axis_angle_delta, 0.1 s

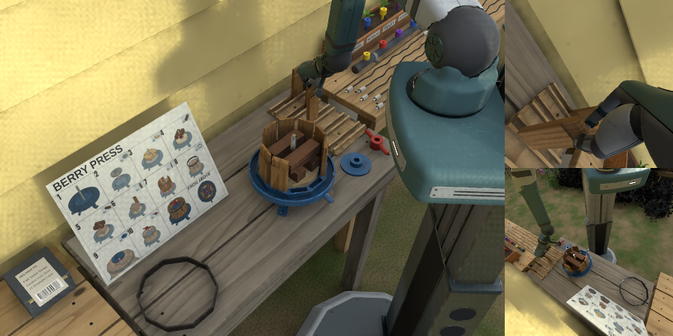R 249 -509 159, -25 -27 -93, 74 -68 0, 0, tips 15 36 125, 16 56 126, 6 44 69. Base. Camera 368 760 1153, 4 -68 -73, -100 -5 -1

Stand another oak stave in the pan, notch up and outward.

position: -2.1 4.3 2.1; rotation: 0.69 -0.24 -0.68 3.7; thumb: 0.0 0.5 -0.1; index: 0.0 -0.4 -0.2; middle: 0.0 0.0 0.0
base: 0.0 0.0 0.0
